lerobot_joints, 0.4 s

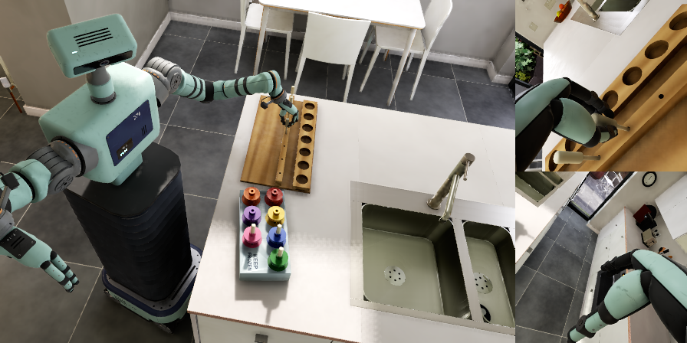R joints -18 106 70 92 148 -126 60, 313 -465 503, 0 0 -100, 100 0 0, 81, tips 13 -10 103, 18 89 104, 3 90 105. L joints 1 44 27 109 72 -101 40, 392 517 98, 0 0 -100, -97 -26 0, 8, tips 13 -26 104, 20 -47 105, 5 -48 105. Torso joints 356. Base. Camera 728 -578 1160, -24 59 -77, 89 46 8
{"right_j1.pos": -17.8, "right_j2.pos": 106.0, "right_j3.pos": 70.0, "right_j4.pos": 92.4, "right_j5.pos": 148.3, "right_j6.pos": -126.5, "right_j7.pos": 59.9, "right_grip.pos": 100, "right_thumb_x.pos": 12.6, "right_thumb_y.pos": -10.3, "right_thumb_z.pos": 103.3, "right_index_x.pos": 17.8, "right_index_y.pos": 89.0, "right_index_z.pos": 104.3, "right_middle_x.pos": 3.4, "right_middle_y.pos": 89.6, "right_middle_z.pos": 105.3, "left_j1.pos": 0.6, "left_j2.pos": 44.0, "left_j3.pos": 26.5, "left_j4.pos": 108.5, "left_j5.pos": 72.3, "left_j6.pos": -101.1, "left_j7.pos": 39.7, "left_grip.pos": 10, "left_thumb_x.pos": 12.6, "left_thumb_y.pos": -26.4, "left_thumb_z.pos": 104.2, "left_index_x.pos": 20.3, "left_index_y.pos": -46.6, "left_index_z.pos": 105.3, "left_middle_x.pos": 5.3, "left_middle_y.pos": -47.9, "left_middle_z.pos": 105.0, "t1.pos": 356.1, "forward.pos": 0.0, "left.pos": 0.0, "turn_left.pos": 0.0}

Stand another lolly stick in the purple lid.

{"right_j1.pos": -17.8, "right_j2.pos": 106.0, "right_j3.pos": 70.0, "right_j4.pos": 92.4, "right_j5.pos": 148.3, "right_j6.pos": -126.5, "right_j7.pos": 59.9, "right_grip.pos": 100, "right_thumb_x.pos": 12.6, "right_thumb_y.pos": -10.3, "right_thumb_z.pos": 103.3, "right_index_x.pos": 17.8, "right_index_y.pos": 89.0, "right_index_z.pos": 104.3, "right_middle_x.pos": 3.4, "right_middle_y.pos": 89.6, "right_middle_z.pos": 105.3, "left_j1.pos": 1.1, "left_j2.pos": 45.9, "left_j3.pos": 26.9, "left_j4.pos": 109.4, "left_j5.pos": 74.9, "left_j6.pos": -103.4, "left_j7.pos": 42.2, "left_grip.pos": 0, "left_thumb_x.pos": 14.6, "left_thumb_y.pos": -43.4, "left_thumb_z.pos": 98.2, "left_index_x.pos": 18.3, "left_index_y.pos": -40.6, "left_index_z.pos": 102.3, "left_middle_x.pos": 4.4, "left_middle_y.pos": -40.9, "left_middle_z.pos": 101.9, "t1.pos": 356.1, "forward.pos": -0.1, "left.pos": 0.0, "turn_left.pos": 0.0}
